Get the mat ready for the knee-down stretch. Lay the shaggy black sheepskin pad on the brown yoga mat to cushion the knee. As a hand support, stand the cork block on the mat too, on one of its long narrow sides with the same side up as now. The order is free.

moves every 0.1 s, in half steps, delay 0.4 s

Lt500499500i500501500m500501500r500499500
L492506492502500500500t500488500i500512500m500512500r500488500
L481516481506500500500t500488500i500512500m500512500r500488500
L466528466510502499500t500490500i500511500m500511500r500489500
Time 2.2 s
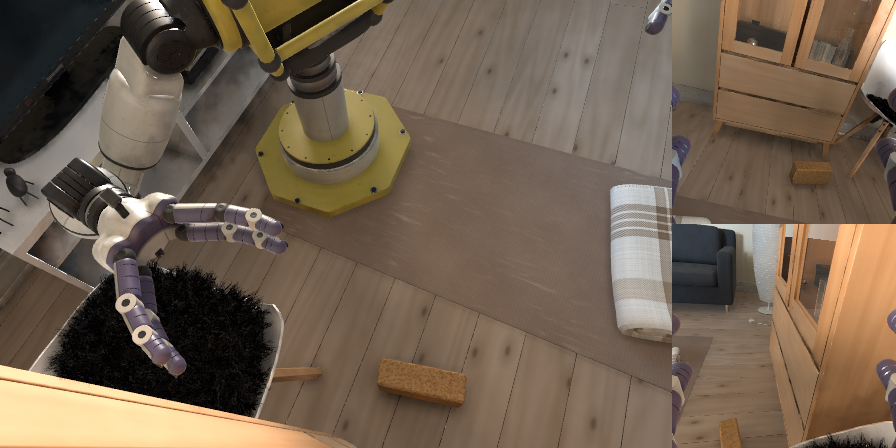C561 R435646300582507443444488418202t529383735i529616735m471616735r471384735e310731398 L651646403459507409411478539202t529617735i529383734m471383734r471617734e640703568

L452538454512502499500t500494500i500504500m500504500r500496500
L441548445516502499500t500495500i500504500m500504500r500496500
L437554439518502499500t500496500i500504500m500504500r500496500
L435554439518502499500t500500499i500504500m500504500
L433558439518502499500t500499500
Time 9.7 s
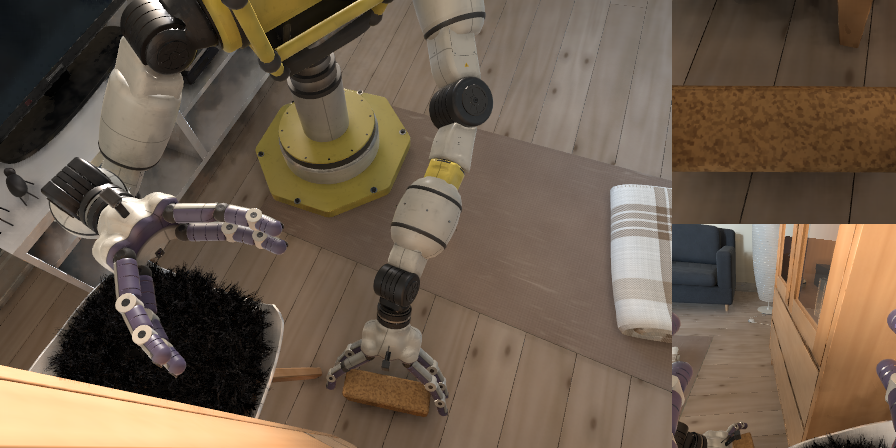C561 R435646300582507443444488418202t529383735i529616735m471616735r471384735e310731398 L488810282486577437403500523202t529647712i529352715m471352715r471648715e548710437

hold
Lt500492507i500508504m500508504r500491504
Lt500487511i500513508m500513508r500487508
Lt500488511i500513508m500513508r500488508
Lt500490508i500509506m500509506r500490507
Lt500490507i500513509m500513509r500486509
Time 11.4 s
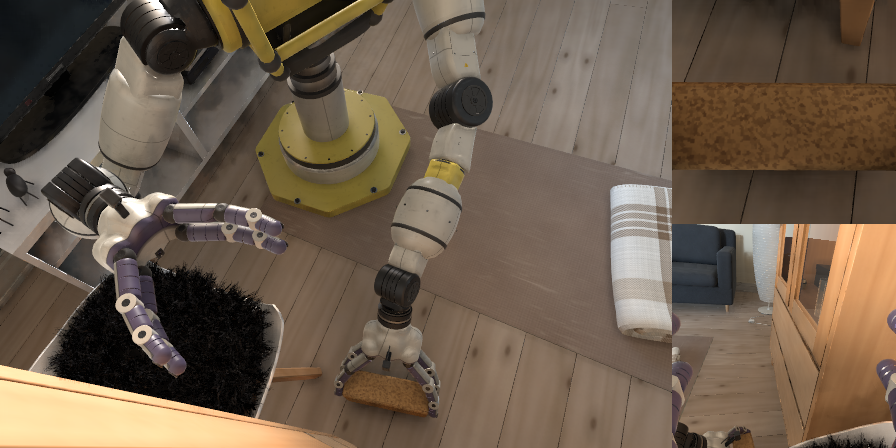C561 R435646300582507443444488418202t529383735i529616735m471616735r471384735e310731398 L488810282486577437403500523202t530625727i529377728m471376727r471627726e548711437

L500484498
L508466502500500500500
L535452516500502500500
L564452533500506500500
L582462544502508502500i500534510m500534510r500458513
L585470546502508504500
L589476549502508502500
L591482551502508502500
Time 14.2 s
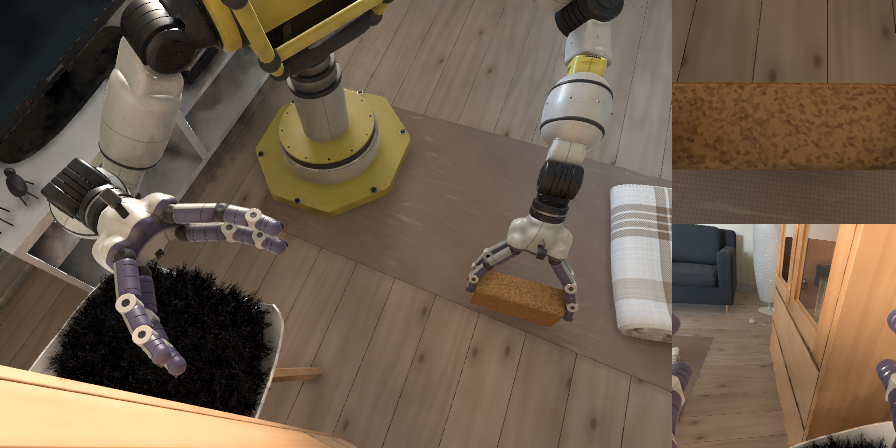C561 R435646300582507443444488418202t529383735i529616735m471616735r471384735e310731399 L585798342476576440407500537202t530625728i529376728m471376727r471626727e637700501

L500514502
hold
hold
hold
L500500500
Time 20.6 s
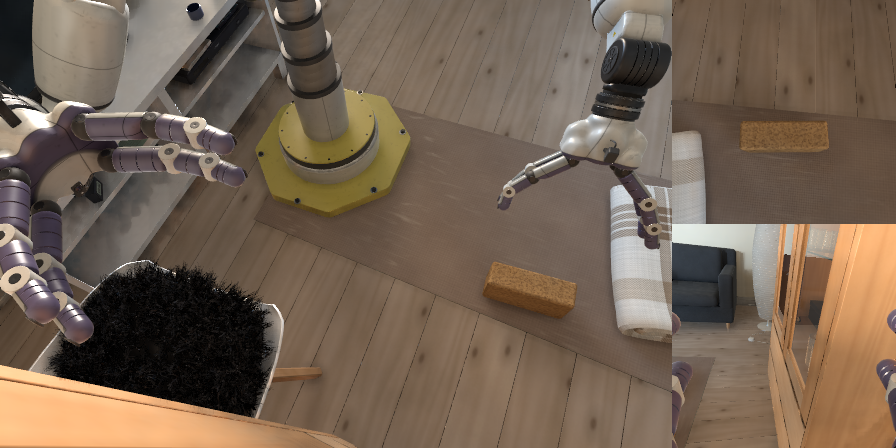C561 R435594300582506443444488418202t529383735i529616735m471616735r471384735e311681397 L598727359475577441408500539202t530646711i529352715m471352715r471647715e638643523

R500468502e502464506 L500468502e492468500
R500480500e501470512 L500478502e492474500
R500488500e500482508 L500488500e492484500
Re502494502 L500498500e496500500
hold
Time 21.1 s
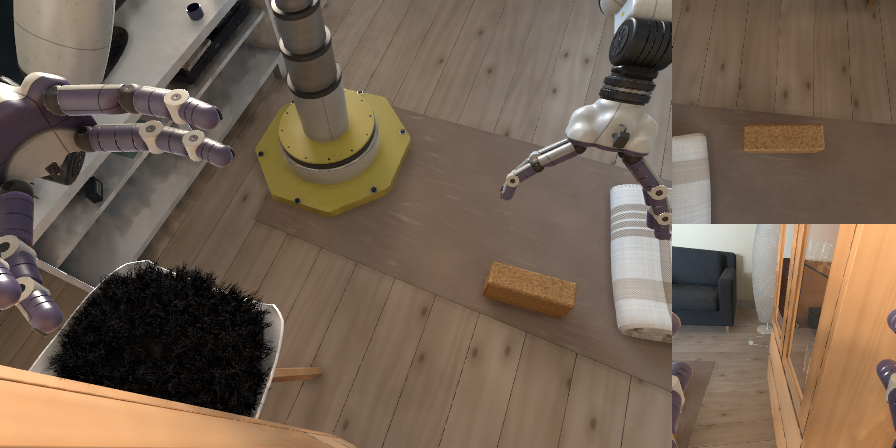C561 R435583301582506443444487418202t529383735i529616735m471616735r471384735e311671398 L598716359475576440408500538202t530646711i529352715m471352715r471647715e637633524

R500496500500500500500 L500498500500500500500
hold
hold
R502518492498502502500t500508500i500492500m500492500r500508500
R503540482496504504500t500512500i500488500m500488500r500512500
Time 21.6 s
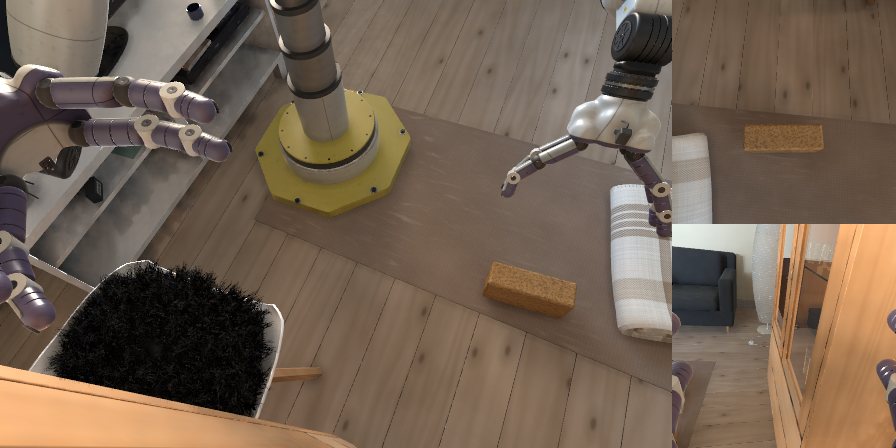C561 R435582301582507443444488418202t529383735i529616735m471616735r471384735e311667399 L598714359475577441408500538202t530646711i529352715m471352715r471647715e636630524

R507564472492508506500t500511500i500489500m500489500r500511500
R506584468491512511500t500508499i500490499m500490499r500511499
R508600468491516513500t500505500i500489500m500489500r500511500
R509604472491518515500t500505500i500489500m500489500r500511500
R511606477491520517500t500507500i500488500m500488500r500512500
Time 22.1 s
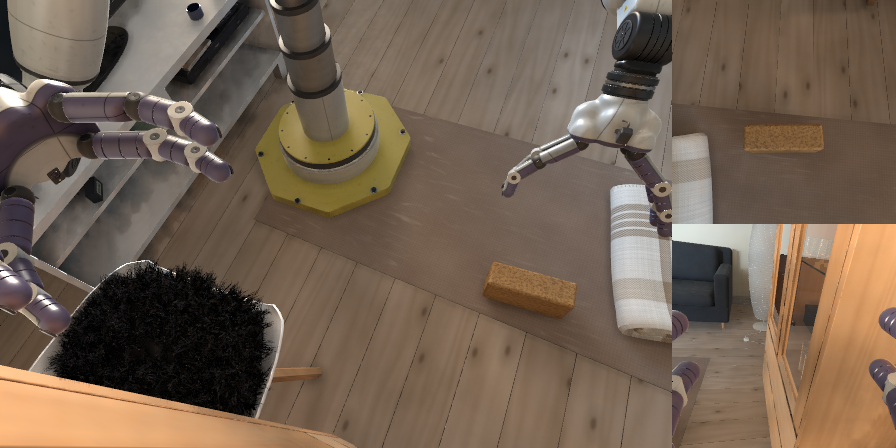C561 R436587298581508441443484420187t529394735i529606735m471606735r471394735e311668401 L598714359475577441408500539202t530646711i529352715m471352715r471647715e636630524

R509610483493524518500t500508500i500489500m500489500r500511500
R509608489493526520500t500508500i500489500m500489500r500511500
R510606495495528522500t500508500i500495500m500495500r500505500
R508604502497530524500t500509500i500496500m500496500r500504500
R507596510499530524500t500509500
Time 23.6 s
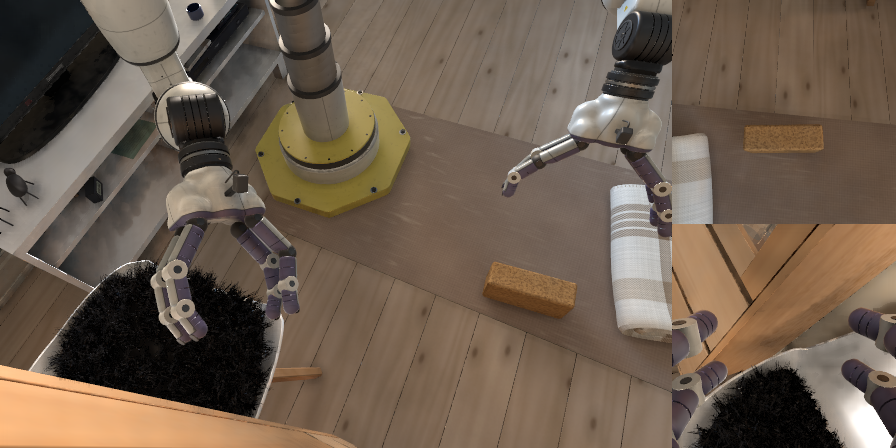C561 R437660296518534408432436464131t529421735i529578735m471577735r471422735e366699453 L598714359475577441408500539202t530646711i529352715m471352715r471647715e636630524

R467538562525520525500e557496515
R459542564527518527500e549494517
R449550565529518525500e537496518
R445554563531516522500e529496515
R437554563533514522500e523496513
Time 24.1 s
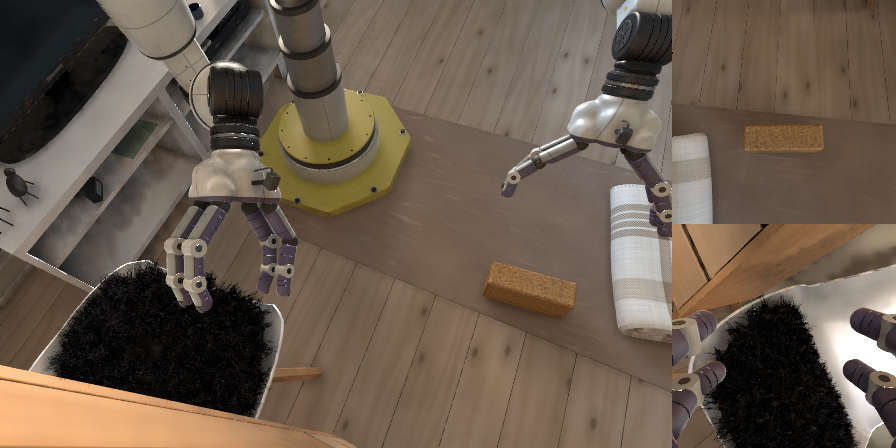C561 R430671312490550414442427464132t529421735i529579735m471578735r471421735e383699462 L598714359475577441408500539202t530646711i529352715m471352715r471647715e636630524

R433552562535514518500e521496511
R435546555537512512500e526498499
R438542545538510508500e529500484
R449542513530508502500
R459546480520506499500
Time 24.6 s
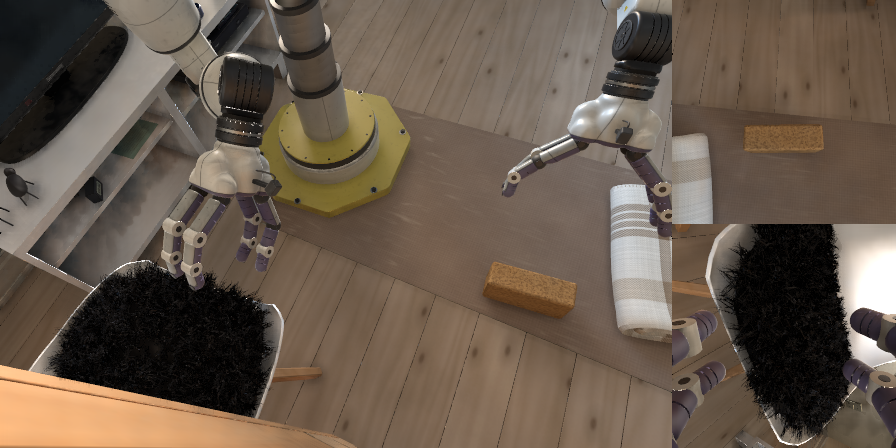C561 R415685330469565431454426451132t529421735i529579735m471578735r471421735e388698469 L598714359475577441408500539202t530646711i529352715m471352715r471647715e636630524

R470550458512504499500
R477546451
R482536457
R488524471
R495512486
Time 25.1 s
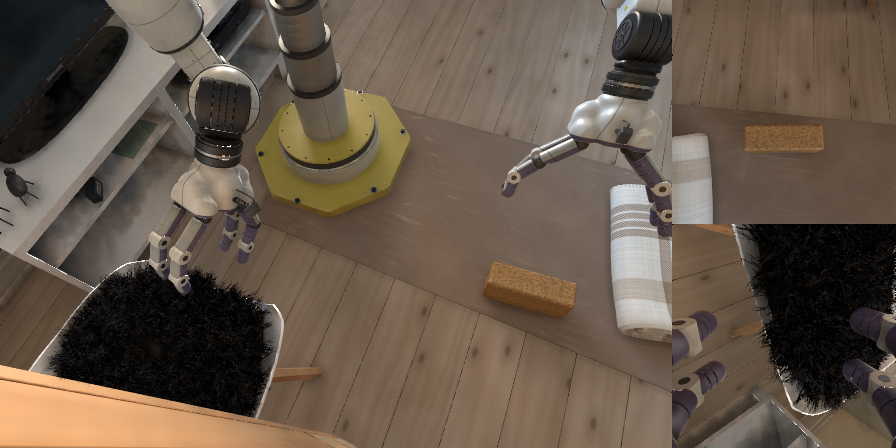C561 R401698335464579450453438437132t529421735i529579735m471578735r471421735e390698467 L598714359475577441408500538202t530646711i529352715m471352715r471647715e636630524

R498504496
hold
hold
hold
R500504498498498500500
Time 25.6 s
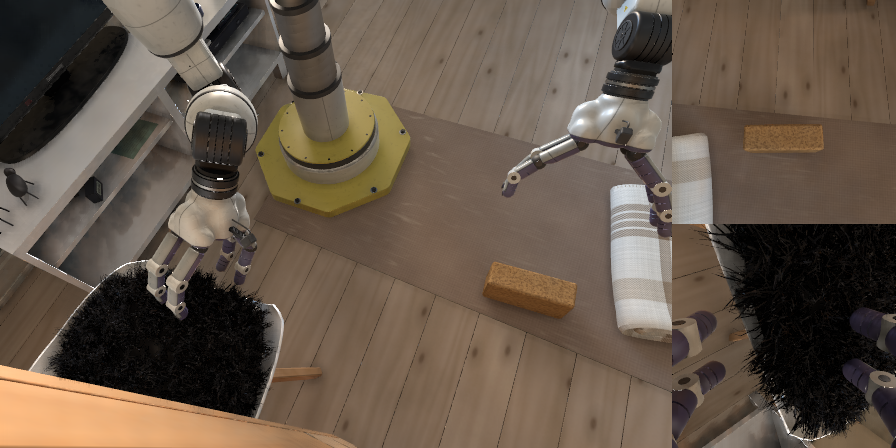C561 R397706327463579451453439436132t529421735i529579735m471578735r471421735e390699462 L598714359475577441408500539202t530646711i529352715m471352715r471647715e636630524

R498508496
R498512498e486502505
R500512500
R500512500
R500510500
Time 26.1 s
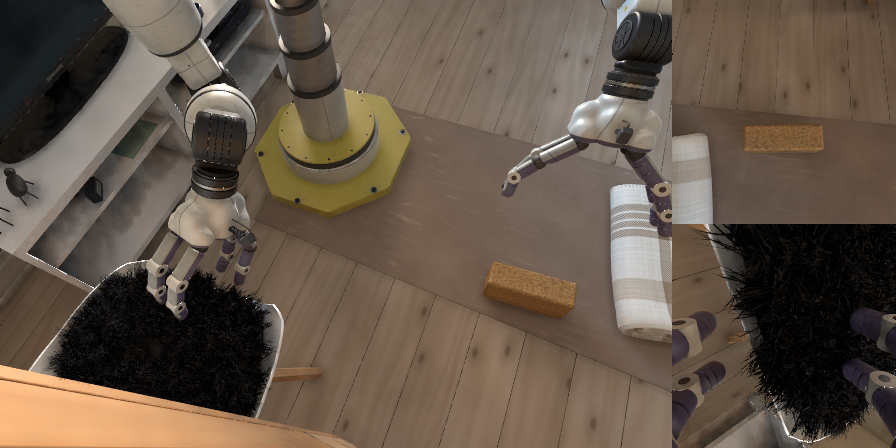C561 R397706327464579450453438437132t529421735i529579735m471578735r471421735e389699463 L598714359475577441408500539202t530646711i529352715m471352715r471647715e636630524

R500512500
R500512500
R500512500
R500512500i500499500
R500500500500500500500i500498500
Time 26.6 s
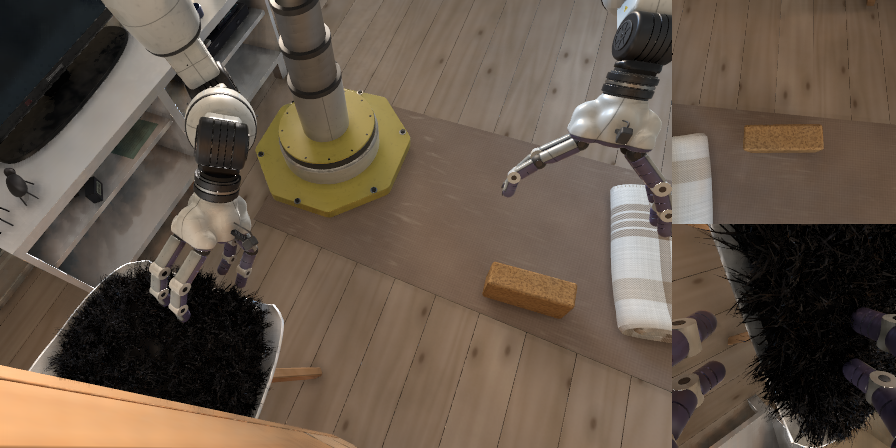C561 R397709326463579450453438437132t529421735i529579735m471578735r471421735e387699464 L598714359475577441408500539202t530646711i529352715m471352715r471647715e636630524

hold
Ri500497501
hold
Ri500497501
Ri500497500
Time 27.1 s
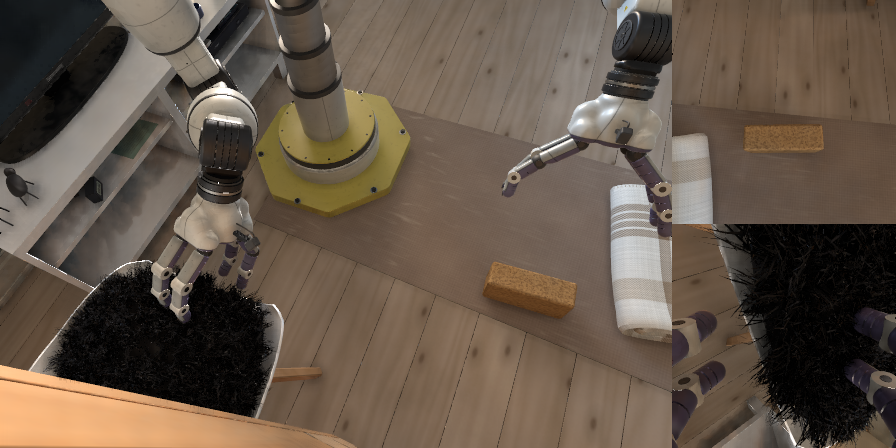C561 R397710326463578449454437438134t529421735i529581734m471579735r471421735e386699466 L598714359475577441408500539202t530646711i529352715m471352715r471647715e636630524

Ri500497500
R502510506500500500500i500497500
R505522512496500502500i500497500
R509530528490500507500i500496500
R514532545485500513500i500493500m500496500
R517532559479500517500i500489501m500492500
R519532563475500517500i500486501m500489501e451478595
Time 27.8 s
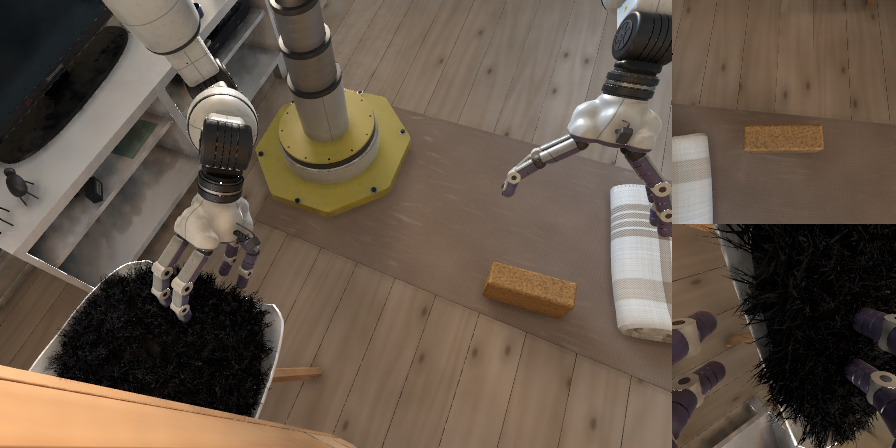C561 R397711327463577448454436438135t529421735i529581734m471581735r471421735e386698466 L598714359475577441408500539202t530646711i529352715m471352715r471647715e636630524

R519534563477498515500i500484501m500487501
R519534559479498515500i500482501m500486501
R514530547485498513500i500481501m500486500
R510524534490500509500t500497500i500488502m500492501
R505500520496500502500t500501500i500491501r500505500
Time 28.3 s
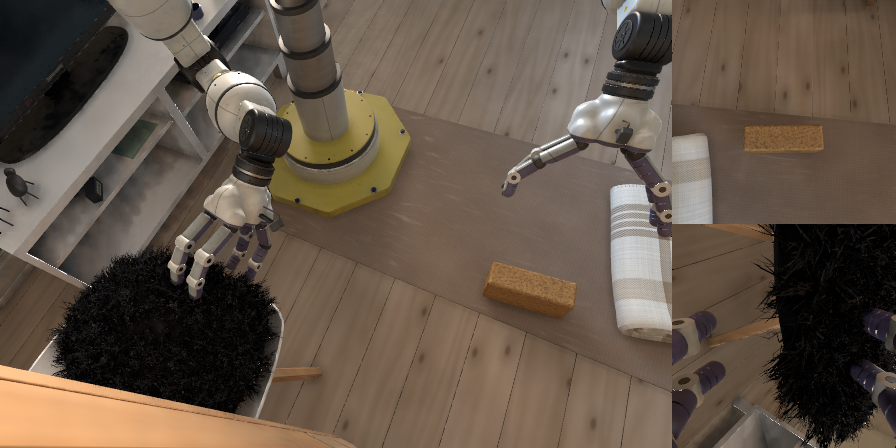C561 R401716338452559435465419453141t529421735i529587734m471586734r471421735e378695486 L598714359475577441408500539202t530646711i529352715m471352715r471647715e636630524

R503470510t500499500i500493501m500498501r500498500
R496444492i500492500
R489434473i500498500m500501500e513510473
R484450461i500501500
R480468455
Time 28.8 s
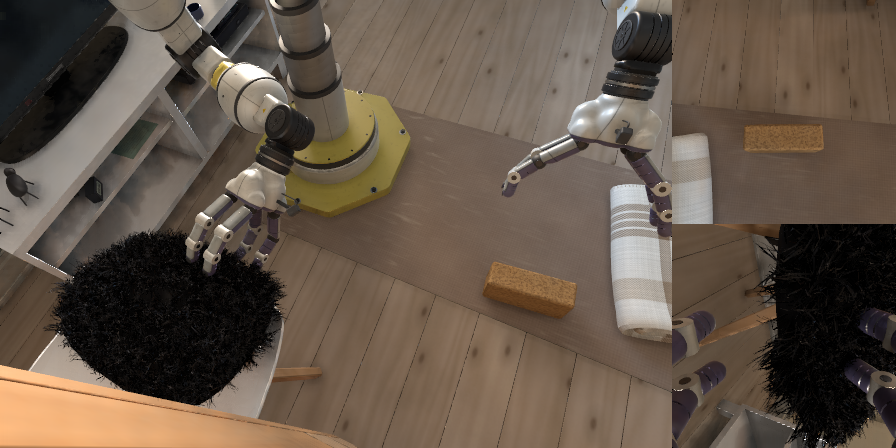C561 R403718347448545428473411464137t529420735i529583735m471579735r471423735e372691497 L598714359475577441408500539202t530646711i529352715m471352715r471647715e636630524

R486484467
Ri500501500
R500498500
hold
Rt500503500i500498500m500499500r500502500
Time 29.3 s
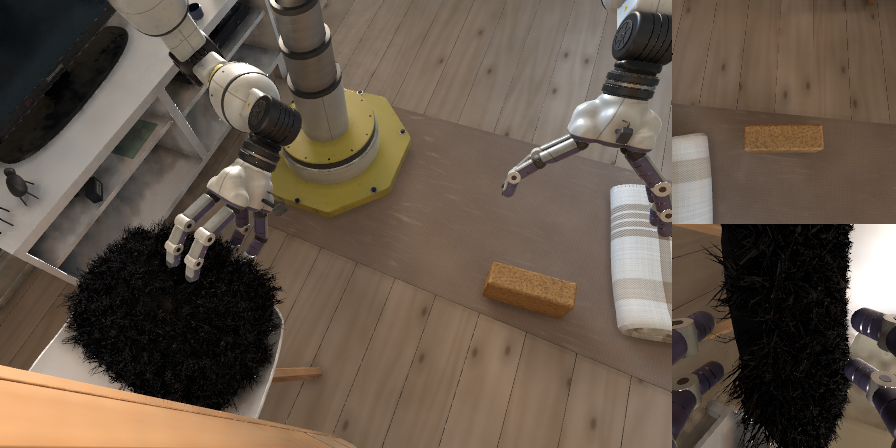C561 R400705338448547429472412462135t529419735i529580735m471580735r471420735e374693491 L598714359475577441408500539202t530646711i529352715m471352715r471647715e636630524

Rt500505500i500496500m500496500r500504500
Rt500505500i500496500r500505500
Ri500495500m500496500r500505500
Ri500495500m500496500r500505500
Rt500501500i500495500m500496500r500505500
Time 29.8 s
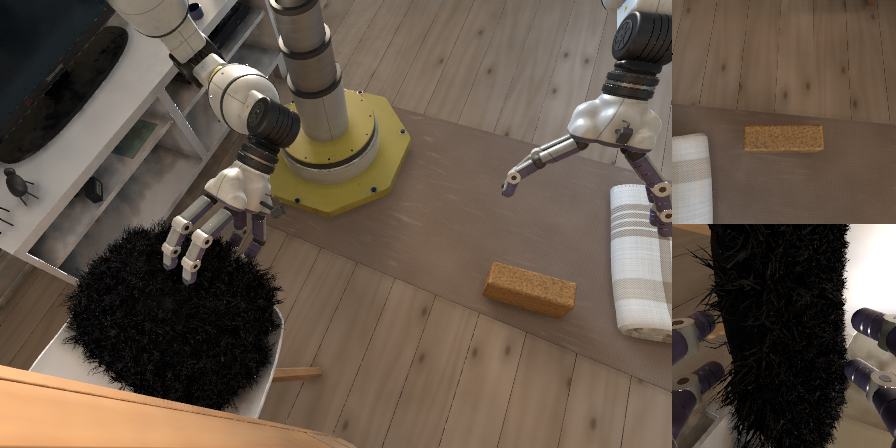C561 R399705338448547428472412463133t529421735i529579735m471580735r471420735e374694490 L598714359475577441408500539202t530646711i529352715m471352715r471647715e636630524

Rt500497500i500495500m500496500r500505500
Ri500495500m500496500r500505500
Ri500495500m500496500r500505500
Ri500495500m500496500r500505500
Ri500495500m500496500r500505500
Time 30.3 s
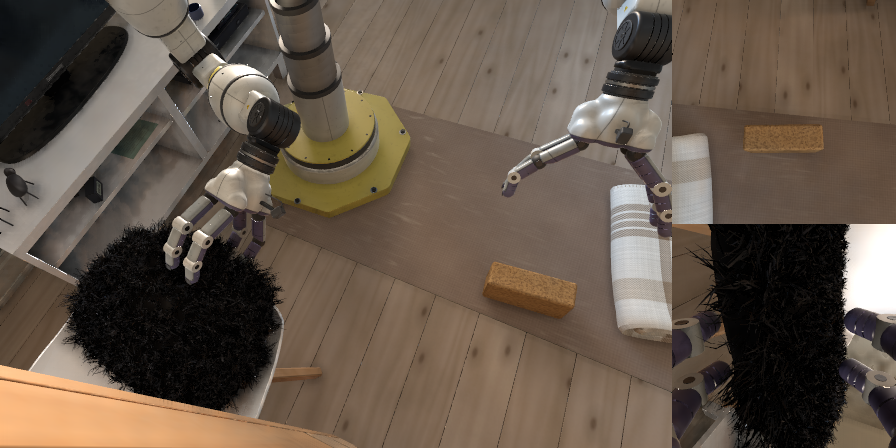C561 R399705338448547428472412463122t529425735i529572735m471573735r471428735e374694490 L598714359475577441408500539202t530646711i529352715m471352715r471647715e636630524

Ri500495500m500495500r500505500
Ri500495500m500495500r500505500
Ri500495500m500495500r500505500
Ri500495500m500495500r500505500
Ri500495500m500495500r500505500
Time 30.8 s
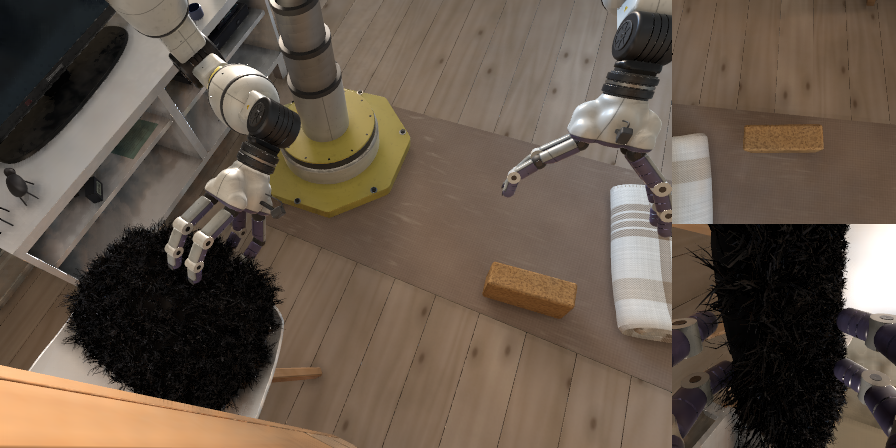C561 R399705338448547428472412463117t529422735i529565735m471568735r471436735e374694490 L598714359475577441408500539202t530646711i529352715m471352715r471647715e636630524

Ri500495500m500495500r500505500
Ri500495500m500495500r500505500
Ri500495500m500495500r500505500
Ri500495500m500495500r500505500
Ri500495500m500494500r500505500
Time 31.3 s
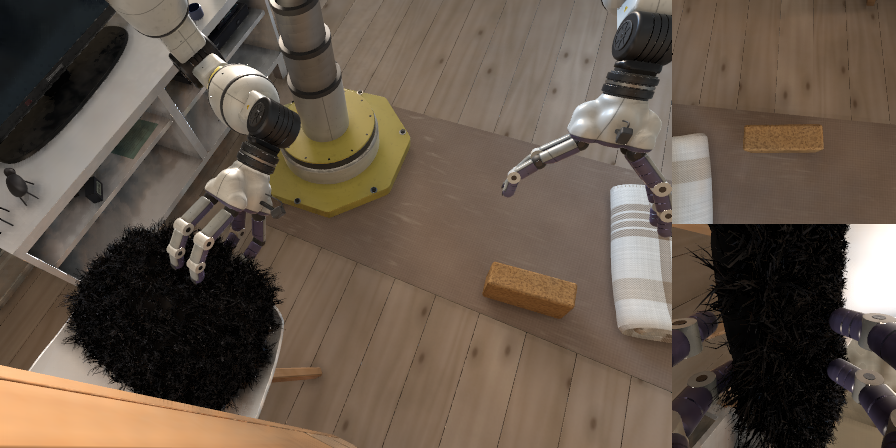C561 R399705338448547428472412463110t529422735i529557735m471560735r471443735e374694490 L598714359475577441408500539202t530646711i529352715m471352715r471647715e636630524

Ri500494500m500494500r500505500
Ri500494500m500494500r500506500
Ri500494500m500494500r500506500
Ri500494500m500494500r500506500
Ri500494500m500493499r500506500
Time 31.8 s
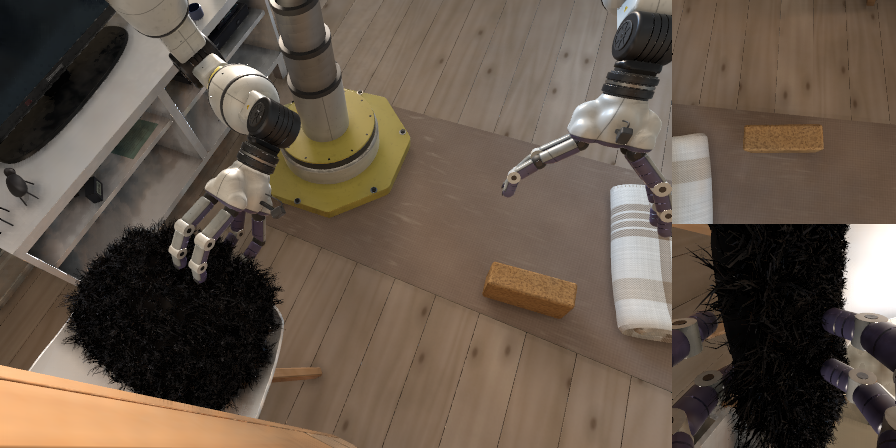C561 R399705338448547428472412463102t529422735i529550735m471552735r471450735e374694490 L598714359475577441408500539202t530646711i529352715m471352715r471647715e636630524

Ri500494500m500493499r500507500
Ri500494499m500493499r500502499
Ri500493499m500493499
Rm500498499
Ri500494499m500499499r500502499
Rt500505500i500493498m500493498r500507498
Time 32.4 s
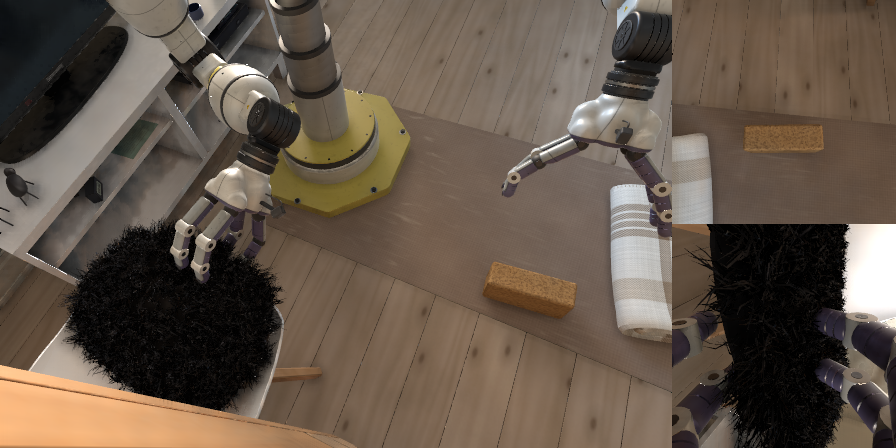C561 R399705338448547428472411463093t529422735i529541735m471546735r471453736e374694490 L598714359475577441408500539202t530646711i529352715m471352715r471647715e636630524

Rt500502500i500499500m500498500r500502500
Rt500505500m500495500r500501500
Rt500505500i500499500m500495500
Rm500494499
Rt500505500i500498499m500493499r500502499
Rt500505500r500502499
Rt500505500m500498499r500502499
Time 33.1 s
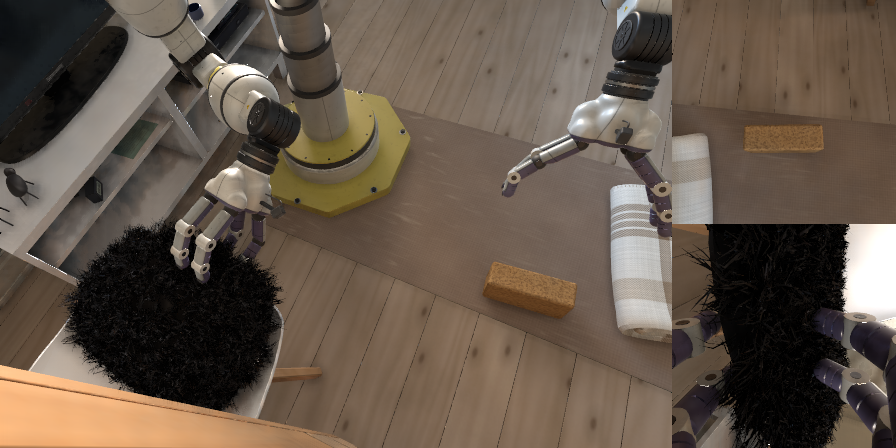C561 R399705338448546428472411463088t529427735i529540735m471545735r471452735e374694490 L598714359475577441408500539202t530646711i529352715m471352715r471647715e636630524

Rt500505500i500499500r500501500
Rt500505500
Rt500505500m500499500r500501500
Rt500505500
Rt500505500
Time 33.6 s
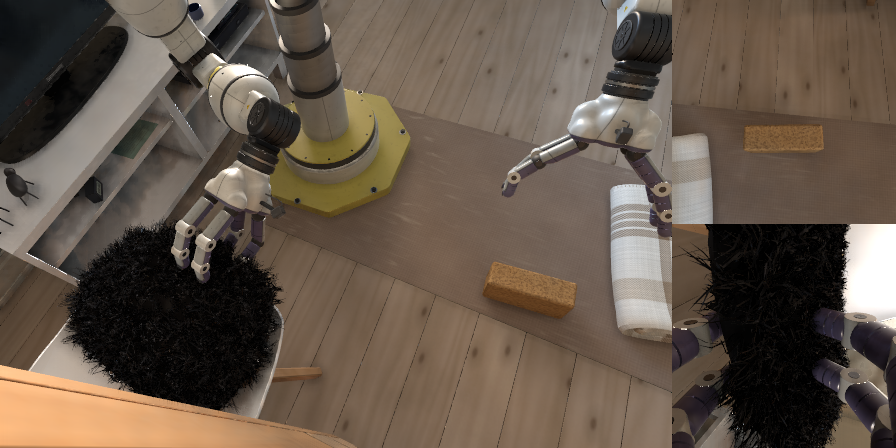C561 R399705338448546428472411463080t529435735i529540735m471544735r471450735e374694490 L598714359475577441408500539202t530646711i529352715m471352715r471647715e636630524

Rt500505500
Rt500505500
Rt500505499m500498499
Rt500505499
Rt500505500
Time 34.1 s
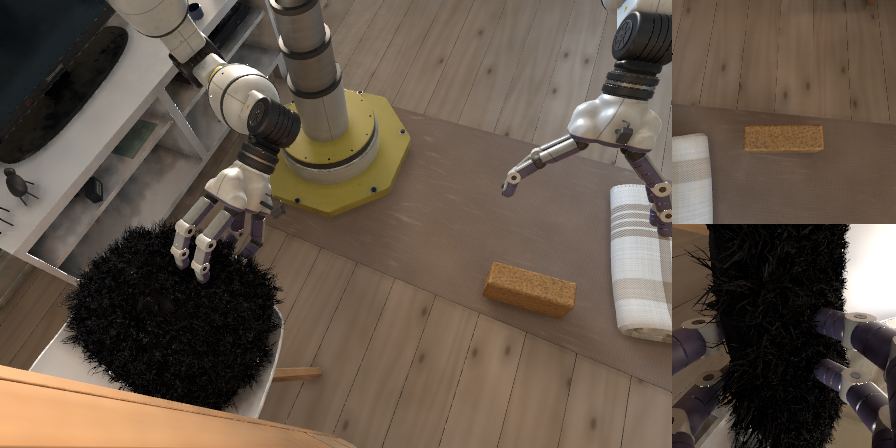C561 R399705338448546428472411463072t529443735i529541735m471546735r471450735e374694490 L598714359475577441408500539202t530646711i529352715m471352715r471647715e636630524

Rm500499499
Rt500505500
Rt500505500m500499500
R500500498t500502500i500496499r500502500
Rt500512497i500481494m500482496r500518496
Rt500523494i500466489m500467491r500533491
Rt500529491i500458484m500459486r500540486
Rt500527492i500460485m500463487r500536488
Rt500524493i500462485m500466487r500531489
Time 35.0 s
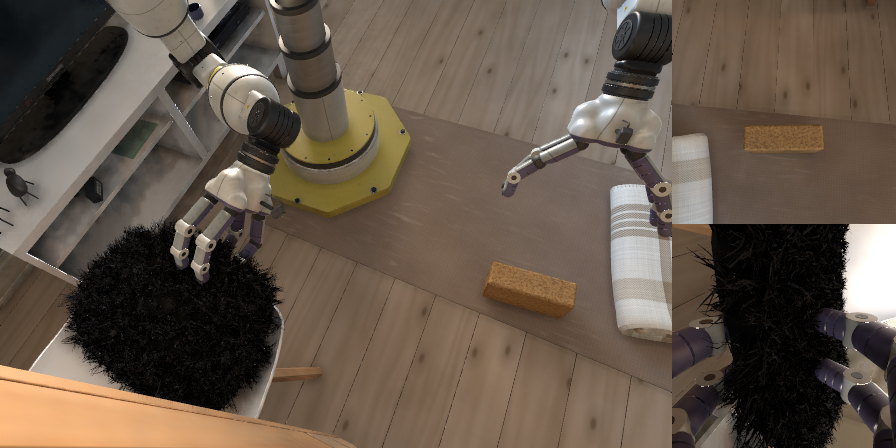C561 R399705338448547428472411463066t529450735i529541735m471546735r471452735e374694490 L598714359475577441408500539202t530646711i529352715m471352715r471647715e636630524

Rt500522494i500463485m500466487r500530490
Rt500521494i500463485r500529490
Rt500521494i500463485m500466487r500529490
Ri500463485m500466487r500530490
Rt500521493i500462484m500466487
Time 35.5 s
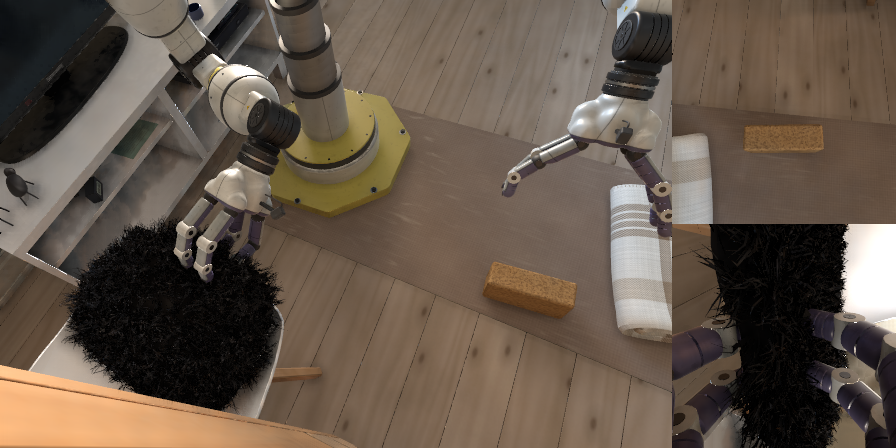C561 R399705337448546428472411463037t529466731i529528733m471532732r471470730e374694490 L598714359475577441408500539202t530646711i529352715m471352715r471647715e636630524

Rt500521493m500465486r500530489
Rt500522493i500462483r500531488
Ri500462483m500465486
R504490502502498500500i500461483r500531488
R506472502t500521492m500464485
R524458503500492500500t500522492r500531488
R548450505498482502500i500461482e496500496
R573454510496474504500m500465485e482500499
R589462513494468504500e472498501
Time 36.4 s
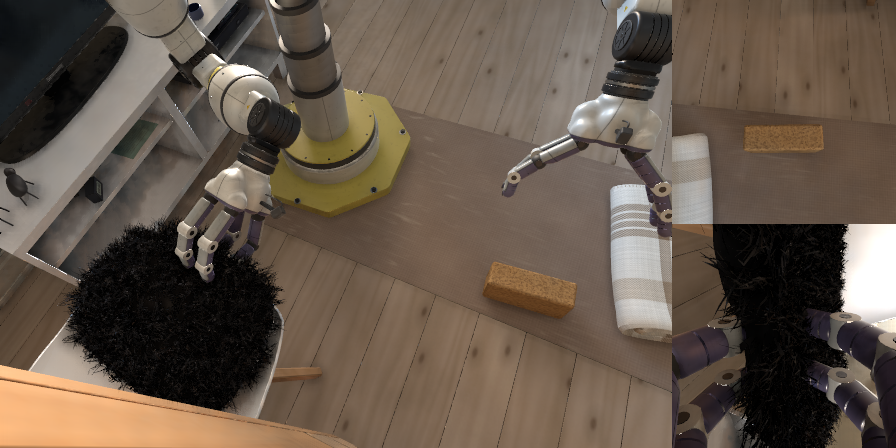C561 R400704338448546428473411463030t529470732i529526734m471529733r471473731e374694490 L598714359475577441408500539202t530646711i529352715m471352715r471647715e636630524

R597470515494466504500i500460481r500532488e466498500
R601474519492462504500t500521492
R599480519494462506500m500466485
R601484519494460506500t500522492e455500486
R599492517496460504500e453502476
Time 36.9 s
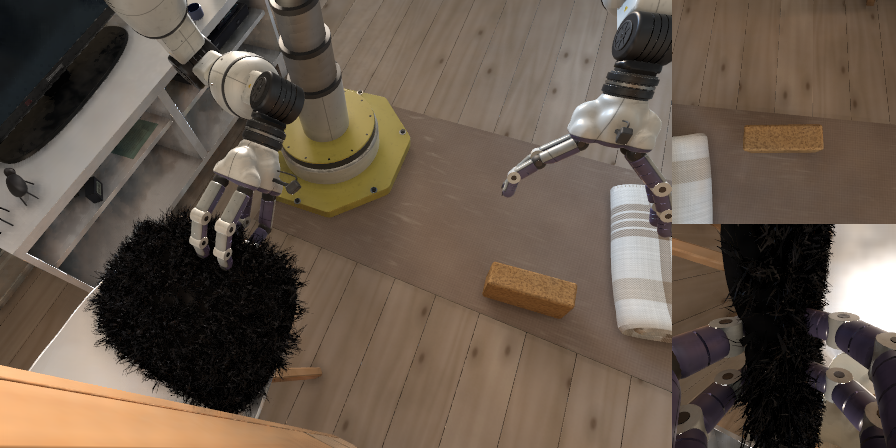C561 R415693339460545420481411460029t529471732i529525735m471526733r471473731e373694490 L598714359475577441408500539202t530646711i529352715m471352715r471647715e636630524

R599500517496460504500e456504472
R601506519498460504500e460504470
R597516519500462502500m500465485e462504466
R595526523502462502500e464504462
R591536525504462502500
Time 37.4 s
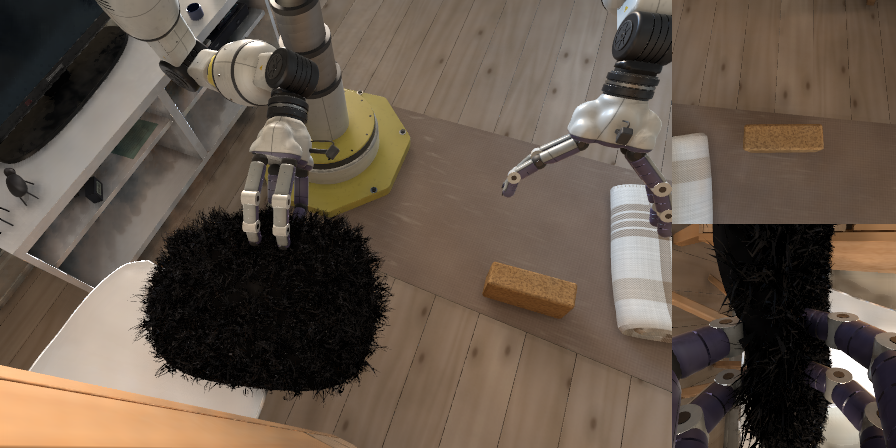C561 R443688344486540409498408460028t529471732i529524735m471526733r471474731e367694487 L598714359475577441408500539202t530646711i529352715m471352715r471647715e636630524

R586544528506464502500
R580550530508468500500i500460481
R576560536508470500500r500532488e474502467
R566566541508474502500e472502469
R561572547508474502500
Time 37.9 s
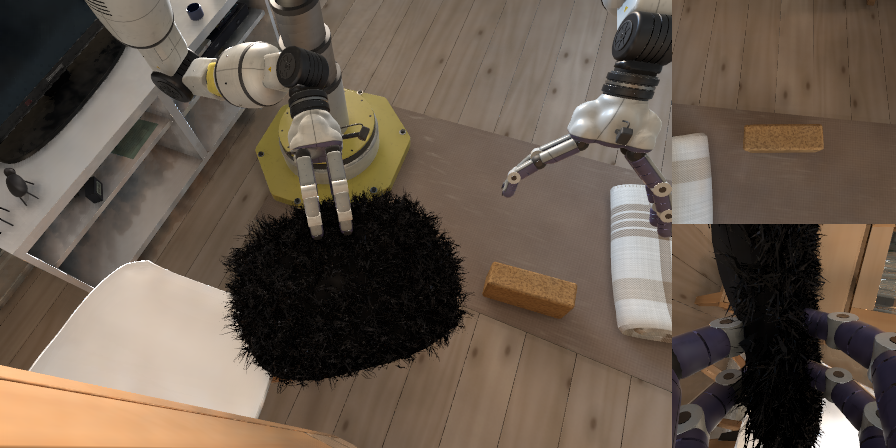C561 R472693350514541410515409461027t529472732i529524735m471526734r471474731e361695479 L598714359475577441408500539202t530646711i529352715m471352715r471647715e636630524

R557570551508476500500m500464484
R551570555508476500500
R547568562508476500500e473498483
R544568568508476500500t500522492e471498481
R544564572506476500500e471498481
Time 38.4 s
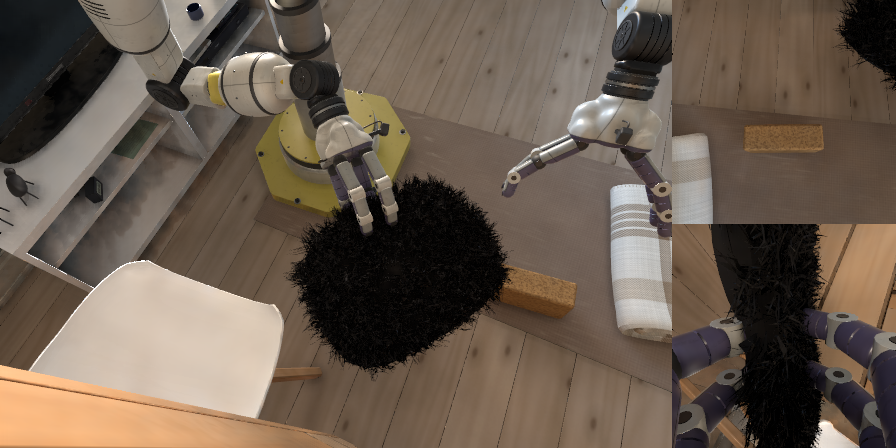C561 R492710360533549419527413459027t529472732i529524735m471526734r471475731e359696473 L598714359475577441408500539202t530646711i529352715m471352715r471647715e636630524

R540562574506476500500r500532487
R538560576508474500500
R536558578508474498500
R534556580506474498500i500459480
R534556582506474498500e476498471
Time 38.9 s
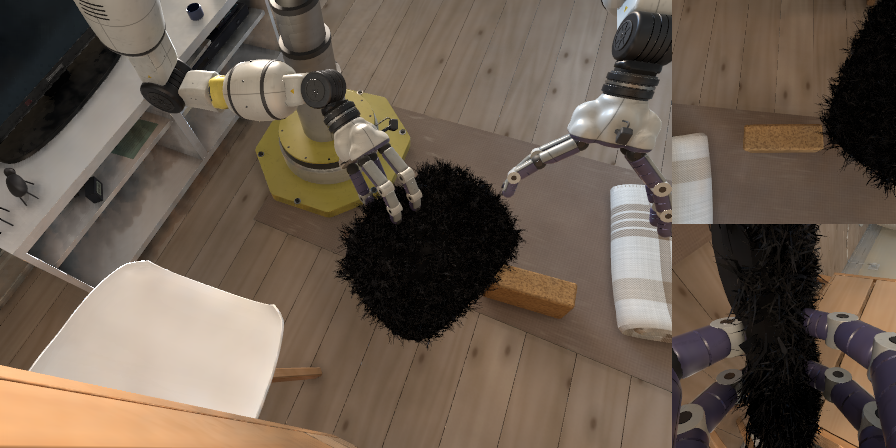C561 R507728378547554431536416460026t529472732i529524735m471526734r471475731e355696471 L598714359475577441408500539202t530646711i529352715m471352715r471647715e636630524

R532554580506474498500
R532554582508472498500
R532554584508472500500
R534554578506472500500
R538556578506470500500e505506444
